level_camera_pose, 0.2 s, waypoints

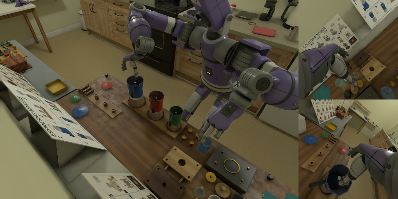R -107 596 837, -1 100 -3, -71 2 70, 91, tips 15 -7 124, 24 99 126, 6 100 125, -10 40 66. L 225 530 378, 0 100 1, 81 0 59, 93, tips 15 7 125, 24 -101 125, 6 -101 125, -10 -40 66. Base. Camera 832, 0 70 72, 100 0 0
R473649459499600497429502570091t500500500i500500500m500500500r500500500 L556632344500600501581500559093t500500500i500500500m500500500r500500500 B500500500

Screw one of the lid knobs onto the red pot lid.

R458656479500600497418501557055t500520500i500482500m500480500 L556632345500600500581500559093t500499500r500500499
